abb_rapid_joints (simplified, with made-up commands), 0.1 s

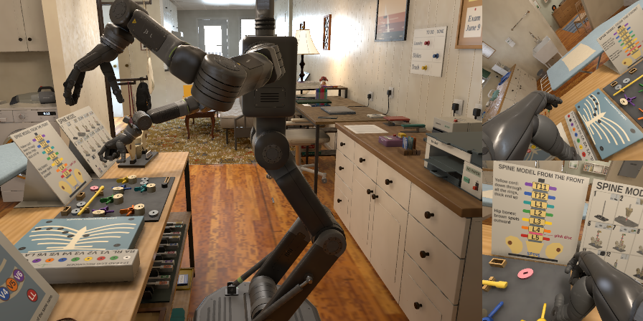R joints 46 40 -62 72 49 -34 56, 577 -231 842, 11 44 -89, 97 -23 0, 27, tips 16 18 107, 16 76 107, 6 44 74, -10 40 66, -21 39 60. L joints 72 70 -45 113 71 -90 36, 422 351 1178, -1 2 -100, -100 0 1, 96, tips 15 12 123, 21 -106 124, 4 -106 125, -13 -107 122, -28 -104 102. Torso joints 367. Base. Camera 96 1377 1297, -3 -96 -27, -100 4 -2
T_ROB_R: MoveAbsJ [45.7,40.3,-61.5,71.9,49.4,-34.4,55.8], v10, fine, tool0;
T_ROB_R: g_MoveTo 26.7;
T_ROB_R: Set_thumb [15.7,18.2,106.7];
T_ROB_R: Set_index [16.2,75.9,107.4];
T_ROB_R: Set_middle [6.3,43.9,74.3];
T_ROB_R: Set_ring [-9.9,40.3,66.1];
T_ROB_R: Set_little [-21.4,39.2,59.9];
T_ROB_L: MoveAbsJ [71.9,69.5,-45.2,112.8,71.4,-90.5,35.6], v10, fine, tool0;
T_ROB_L: g_MoveTo 96.0;
T_ROB_L: Set_thumb [15.1,12.0,123.1];
T_ROB_L: Set_index [21.1,-105.7,124.2];
T_ROB_L: Set_middle [4.0,-106.2,125.3];
T_ROB_L: Set_ring [-12.5,-106.9,121.6];
T_ROB_L: Set_little [-28.1,-104.4,102.2];
Set_torso [367.4];
Set_base [0.0,0.0,0.0];

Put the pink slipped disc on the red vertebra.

T_ROB_R: MoveAbsJ [51.3,30.4,-66.2,55.4,68.9,-29.7,30.7], v800, fine, tool0;
T_ROB_R: g_MoveTo 26.8;
T_ROB_R: Set_thumb [15.7,18.3,106.5];
T_ROB_R: Set_index [16.3,75.4,107.7];
T_ROB_R: Set_middle [6.4,43.9,74.7];
T_ROB_R: Set_ring [-10.0,40.8,65.8];
T_ROB_R: Set_little [-20.9,39.8,59.6];
T_ROB_L: MoveAbsJ [71.9,69.6,-45.2,112.8,71.5,-90.5,35.6], v10, fine, tool0;
